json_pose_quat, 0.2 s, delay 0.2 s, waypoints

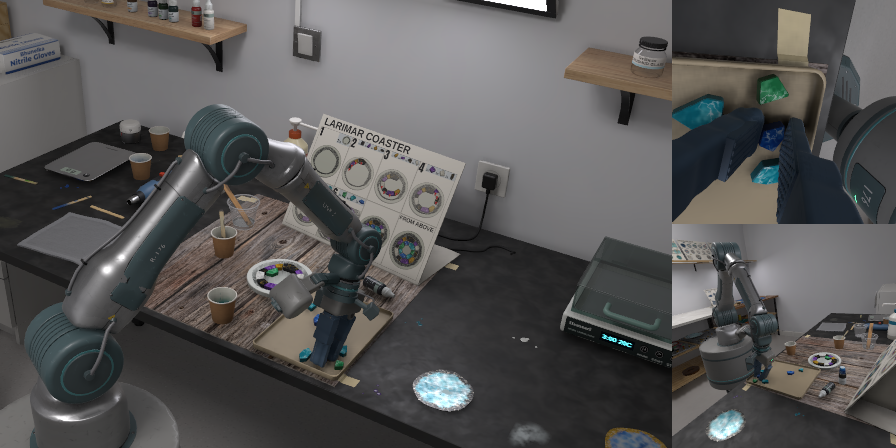R 367 -326 18, -32 16 -94, -84 42 35, 18. Base. Camera -878 -606 1034, 85 18 -49, 24 -97 5
{"arm": {"position": [0.367, -0.326, 0.018], "rotation": [0.094, 0.517, -0.837, -0.153], "gripper": 0.018}, "base": [0.000, 0.000, 0.000]}

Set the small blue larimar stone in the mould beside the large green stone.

{"arm": {"position": [0.366, -0.326, 0.018], "rotation": [0.091, 0.518, -0.837, -0.151], "gripper": 0.013}}
